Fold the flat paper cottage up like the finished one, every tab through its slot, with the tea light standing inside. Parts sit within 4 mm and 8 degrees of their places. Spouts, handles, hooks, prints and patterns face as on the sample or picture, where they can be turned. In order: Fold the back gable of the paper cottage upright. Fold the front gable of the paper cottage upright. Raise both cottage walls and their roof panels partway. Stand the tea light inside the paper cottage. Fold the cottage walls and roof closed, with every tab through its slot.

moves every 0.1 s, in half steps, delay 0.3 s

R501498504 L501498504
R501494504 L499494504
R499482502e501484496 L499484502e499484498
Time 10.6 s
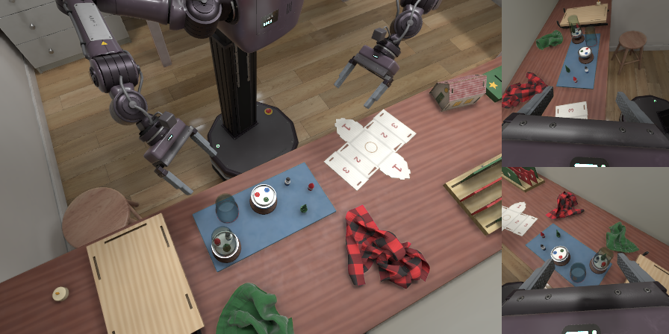C564 R472670333564566461460485410110e396621432 L571679396443563447449524583110e629659501

R499468502e501468496 L499468502e499468498
R499456504e501460496 L501456504e501460498
R501450504e501460496 L501450504e501458496
R501452504e501462496 L501454504e499460496
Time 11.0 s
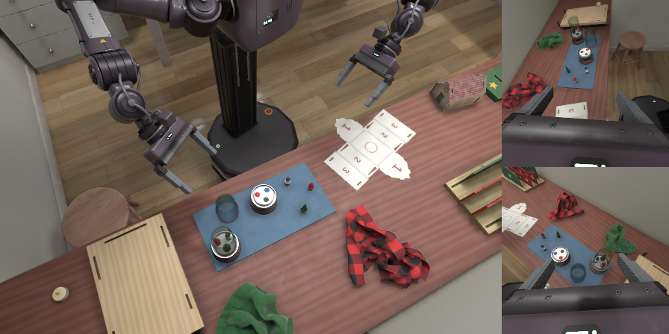C564 R472668332564566461460486410110e396619432 L571677396443563447449524583110e629658501

R499458502e499462496 L499460502e499462498
R499458502e499460496 L499460502e499460498
R501456502e501458496 L499456502e501458498
R501462504e501462496 L499462504e501462498
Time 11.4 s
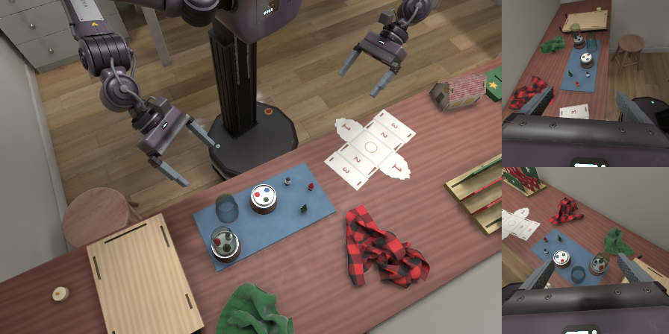C564 R471658333564566461460486410110e397611432 L572667396443563447449524583110e629648501

R501462504e499464496 L501464504e500466500
R501460502e499462496 L501462504e498464499
R499460502e499460496 L501460504e501460498
R499468504e499462496 L499468502e500464500
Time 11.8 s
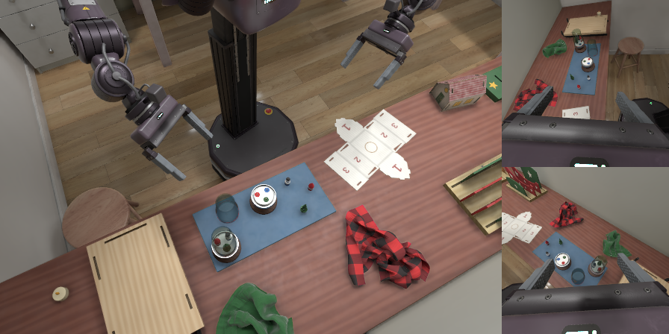C564 R471649333564566461460486410110e397602432 L571658396443563447449524583110e629640501

R499480504e499472496 L499480502e500476500
hold
L501500504
hold
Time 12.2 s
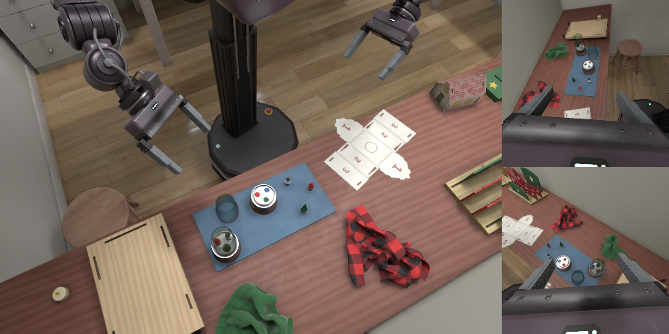C564 R471642333564566461460486410110e396593432 L571650396443563447449524583110e629631501

hold
R501498504
B503498500
B512492499
B524484499
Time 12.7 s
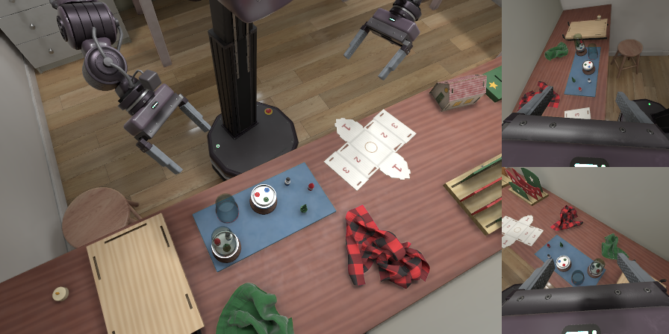C564 R471642332564566461460486410110e396592432 L571651396443563447449524583110e629630501

B534477499
B541472498
B543470498
B541472498
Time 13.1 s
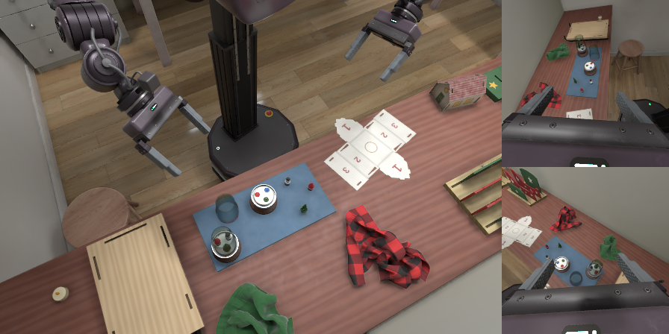C564 R472641329564566460459485410110e397592426 L572650392443562446449525582110e629630495

B534477499
B524484499
B512492500
hold
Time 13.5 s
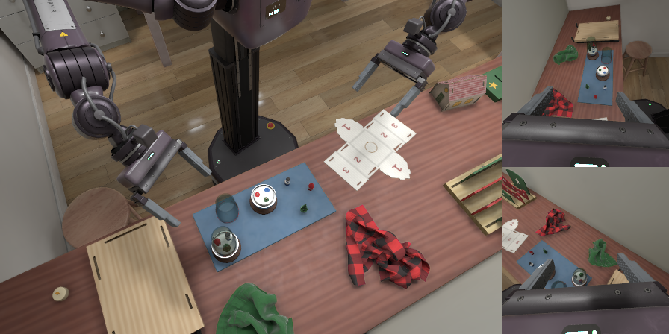C564 R473643303564566461459486410110e398592404 L573651366443563448450523583110e631630472

hold
hold
hold
hold
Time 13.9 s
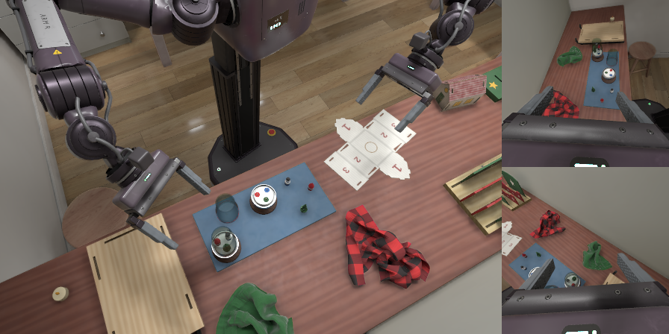C564 R473642296564566461459486410110e399592398 L573651358443563447450524583110e632630465

hold
hold
hold
hold
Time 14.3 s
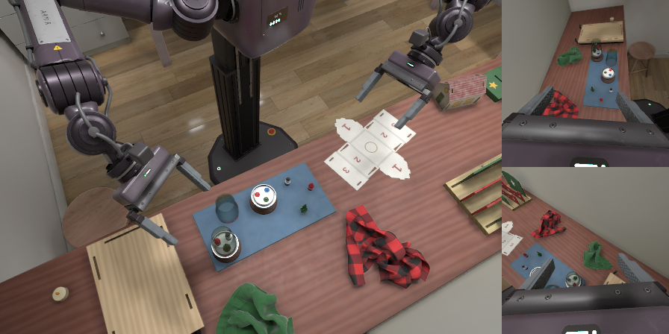C564 R473642297564566460459486410110e399592397 L573650359443563447450524583110e632630464

R503498505500500500494 L501500504500500500460
R509506505500498500500 L506506502500498500460
R521512508500496500500 L510512501502496501460
R539522517501494502500 L517522505504492499500
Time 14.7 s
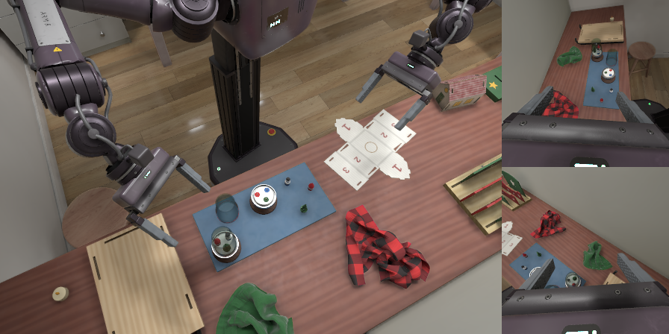C564 R473642297564566460459486410110e399592397 L573650359443563447450524583110e632630464

R554530523501492502500 L525530509506490500460
R567538527502488501500 L533538509506488500460
R576544531502486501500 L537544508506486500460
R578546532501486502500 L537548508508484500460
